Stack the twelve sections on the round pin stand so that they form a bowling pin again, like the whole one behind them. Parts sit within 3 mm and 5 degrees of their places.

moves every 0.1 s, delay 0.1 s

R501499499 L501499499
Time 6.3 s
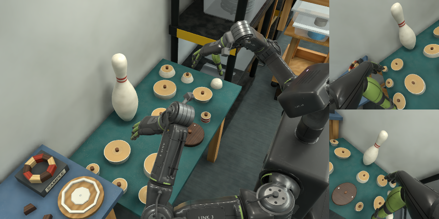C547 R542696491499600500412499548096t515488623i521606624m504606625r487607622l472604602e608696517 L487706410500600500588500452096t515512623i521394624m504394625r487393622l472396602e492703339

B502495500
B508484500
B515470501
B520460501
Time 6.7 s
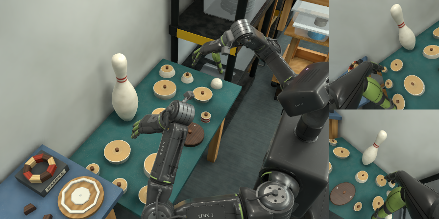C547 R542696494499600501412499548096t515488623i521606624m504606625r487607622l472604602e608696520 L487706414500600501588500452096t515512623i521394624m504394625r487393622l472396602e492703342

B521456500
B520459500
B515468501
B508483501
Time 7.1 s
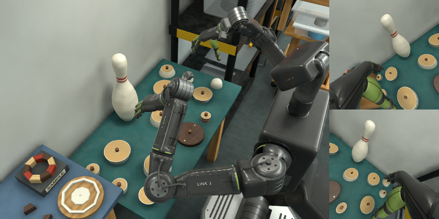C547 R543697518499600499412500548096t515488623i521606624m504606625r487607622l472604602e609696540 L488706437500600499588500452096t515512623i521394624m504394625r487393622l472396602e493702362

hold
hold
hold
hold
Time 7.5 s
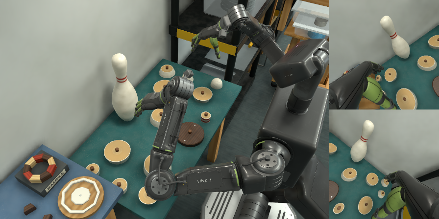C547 R543696517499600501412499548096t515488623i521606624m504606625r487607622l472604602e609696545 L488706437500600500588500452096t515512623i521394624m504394625r487393622l472396602e493703366

hold
hold
hold
hold
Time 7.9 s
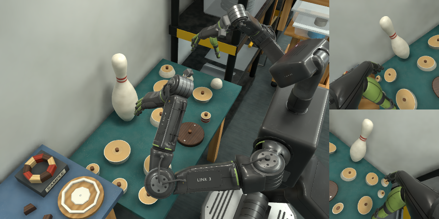C547 R543697519499600500412499548096t515488623i521606624m504606625r487607622l472604602e609696545 L488706438500600500588500452096t515512623i521394624m504394625r487393622l472396602e493702367

hold
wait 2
Li501500500r500508501l500501501
Li502500500m501500500r500538496l502520507
Lm502500500r502563471l505552498
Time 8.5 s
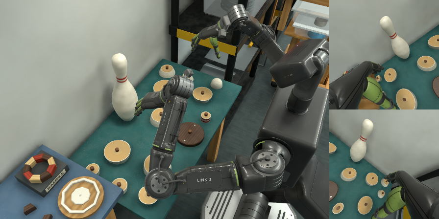C547 R543696519499600500412499548096t515488623i521606624m504606625r487607622l472604602e609696545 L488706438500600500588500452096t515512623i521394624m504394625r487395622l472396602e493702367

Li502500500r502555450l507563471
Lr502528451l505543452
Lr501505472l502514460
Ll500500481
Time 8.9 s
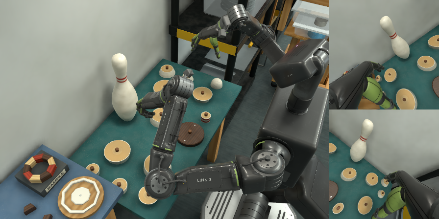C547 R543696519499600500412499548096t515488623i521606624m504606625r487607622l472604602e609696545 L488706438500600500588500452096t515512623i524395624m506394625r489460577l479462579e493702367

Lr500500497
Lr500500498l501500498
Ri501500500r500492501l500499501
Ri502500500m501500500r500462496l502480507
